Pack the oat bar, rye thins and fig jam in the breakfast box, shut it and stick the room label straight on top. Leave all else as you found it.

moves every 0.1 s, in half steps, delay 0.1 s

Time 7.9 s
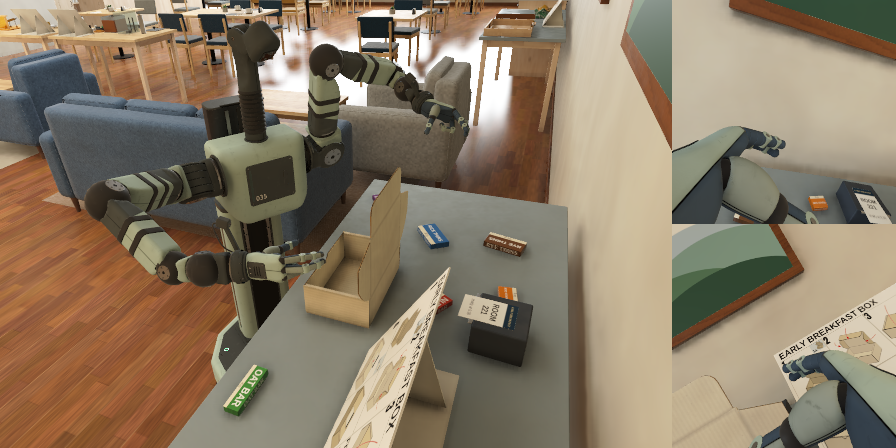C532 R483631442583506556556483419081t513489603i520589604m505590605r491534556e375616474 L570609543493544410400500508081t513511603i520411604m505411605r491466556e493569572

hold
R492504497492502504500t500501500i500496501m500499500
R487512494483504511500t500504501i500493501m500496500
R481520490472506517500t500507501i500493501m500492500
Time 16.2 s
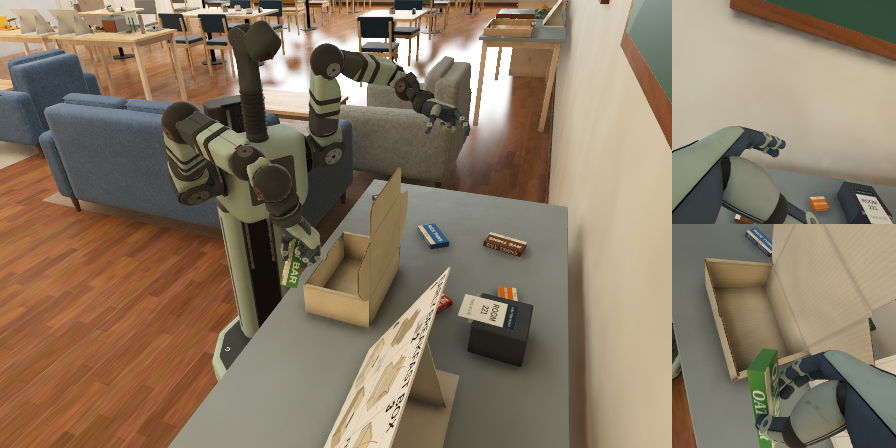C532 R476645458464593507593534513028t513520604i520561606m506560605r492536547e414581497 L570609543493544410400500508081t513511603i520411604m505411605r491466556e493569572

R565502605497450465500
R565504598494450465500
R564506592492450466500
R561512586489450469500
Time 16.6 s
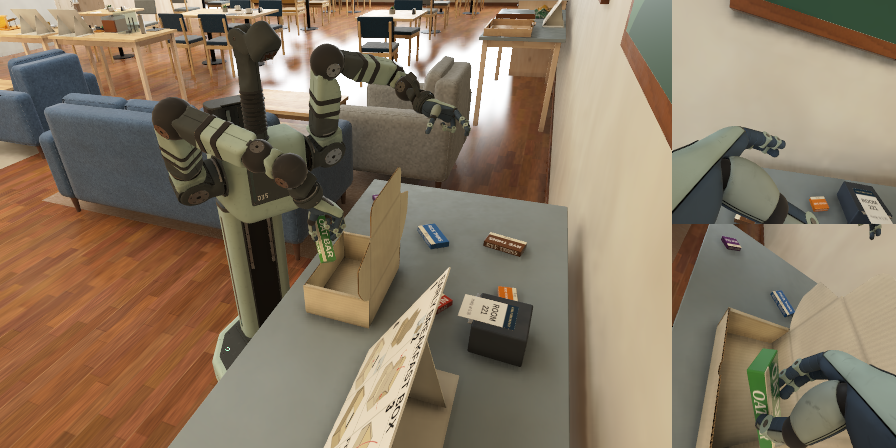C532 R490646479489599496588512547028t513520604i520561606m506560605r492536547e411580498 L570609543493544410400500508081t513511603i520411604m505411605r491466556e493569572

R556516578488450471500
R551522567487450470500
R541526554485452468500
R531528540484456470500
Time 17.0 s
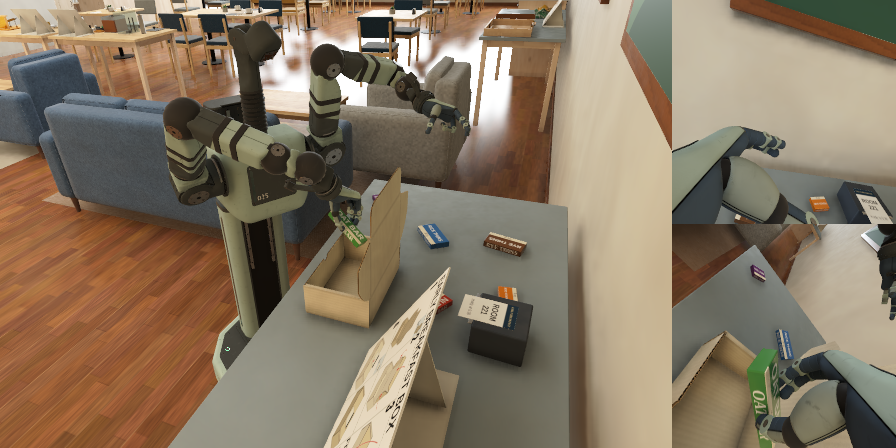C532 R504649495515598487565500576028t513520604i520561606m506560605r492536547e417581499 L570609543493544410400500508081t513511603i520411604m505411605r491466556e493569572

R520526528485462476500
R509520515489474483500t502511498i499491498m500496499
R503512507494486491500
R499504504498494496500
